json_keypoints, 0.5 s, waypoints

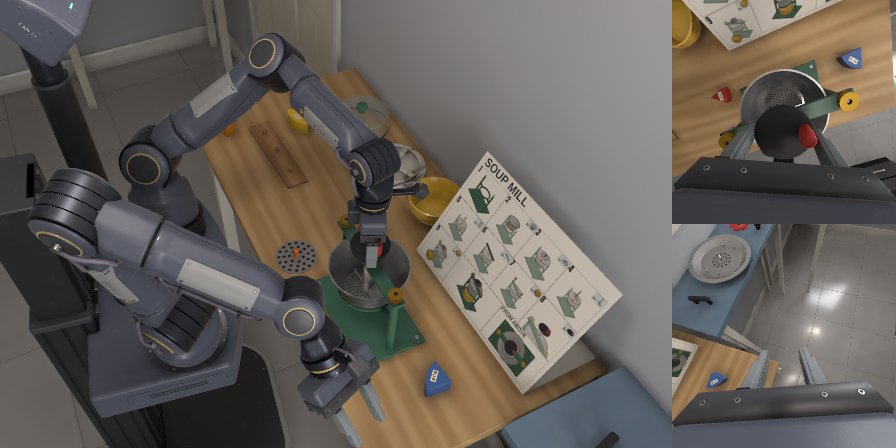R 308 -491 304, 29 -50 -82, -86 -51 0, 42. L 442 -115 239, 0 0 -100, -27 -96 0, 78. Base. Camera 152 -863 1225, 19 63 -76, 96 -28 0
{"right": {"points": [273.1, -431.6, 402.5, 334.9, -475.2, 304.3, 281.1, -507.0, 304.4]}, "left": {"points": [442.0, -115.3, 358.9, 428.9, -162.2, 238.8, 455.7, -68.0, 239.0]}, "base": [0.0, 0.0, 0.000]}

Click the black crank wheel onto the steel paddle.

{"right": {"points": [273.2, -430.5, 402.8, 335.0, -474.3, 304.7, 281.2, -506.1, 304.8]}, "left": {"points": [442.0, -114.5, 349.3, 430.1, -157.0, 229.3, 454.3, -72.0, 229.4]}, "base": [0.0, -0.1, 0.000]}
